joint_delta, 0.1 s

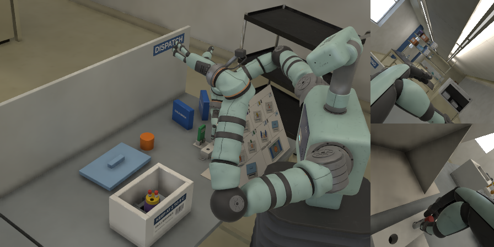R joints 41 87 -70 95 149 -61 -79, 357 -381 925, 0 0 -100, 4 100 0, 8, tips 13 28 105, 18 49 106, 4 49 106. L joints 71 51 -14 123 68 -70 149, 443 62 1507, 23 -97 8, -97 -24 -9, 81, tips 13 10 103, 18 -89 104, 3 -89 105. Torso joints 345. Base. Camera 335 1277 2036, 8 -84 -54, -99 -14 7

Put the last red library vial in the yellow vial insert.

R500501500501500499501492t500507498i500496498m500499500 B500500500
